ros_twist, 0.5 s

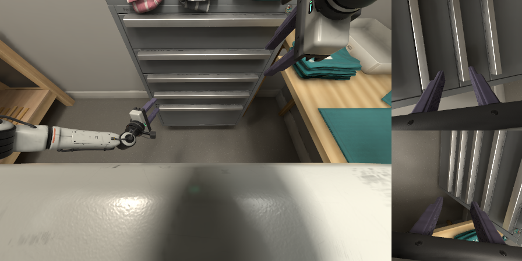R 466 -201 930, 50 -2 -87, 87 -4 50, 59. L 580 215 596, 92 -24 -29, -30 -1 -95, 52. Base. Head 0 62. Camera 134 0 1147, 47 0 -88, 0 -100 0

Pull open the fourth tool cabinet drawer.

right_twist: {linear: {x: 0.000, y: 0.000, z: 0.000}, angular: {x: 0.00, y: 0.00, z: 0.00}}
right_gripper: {position: 0.059}
left_twist: {linear: {x: 0.085, y: 0.002, z: -0.078}, angular: {x: -0.01, y: -0.15, z: -0.04}}
left_gripper: {position: 0.052}
cmd_vel: {linear: {x: 0.000, y: 0.000}, angular: {z: 0.000}}
head: {pan: 0.00, tilt: 0.00}
